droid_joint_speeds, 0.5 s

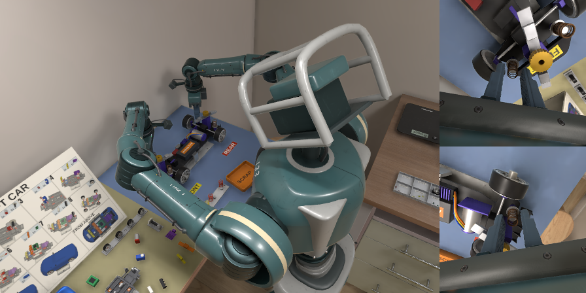R joints 98 30 -110 57 -75 81 -15, 602 -261 109, -1 0 -100, 64 -77 0, 25. L joints 100 2 -115 51 114 -78 84, 581 27 109, 0 -1 -100, -63 77 -1, 25. Torso joints 431. Base. Camera -125 494 938, 45 -55 -70, -80 -60 -4

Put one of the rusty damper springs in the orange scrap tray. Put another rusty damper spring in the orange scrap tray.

[0.00, 0.00, 0.00, 0.01, 0.00, 0.00, 0.01, 1.00, 0.00, 0.00, 0.00, 0.00, 0.00, -0.01, 0.00, 1.00, 0.000, 0.000, 0.000, 0.000]
